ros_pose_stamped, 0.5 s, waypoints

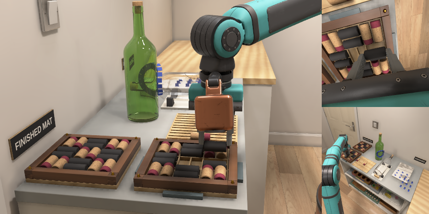R 534 659 75, 0 0 -100, -98 -21 0, 49. Camera 338 1398 405, 38 -87 -32, -92 -39 -3
pose: {position: {x: 0.5343, y: 0.6587, z: 0.0749}, orientation: {x: 0.777, y: -0.629, z: -0.001, w: 0.001}}
gripper: {position: 0.0490}

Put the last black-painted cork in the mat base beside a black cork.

pose: {position: {x: 0.5345, y: 0.6587, z: 0.0471}, orientation: {x: 0.777, y: -0.629, z: -0.001, w: 0.001}}
gripper: {position: 0.0390}
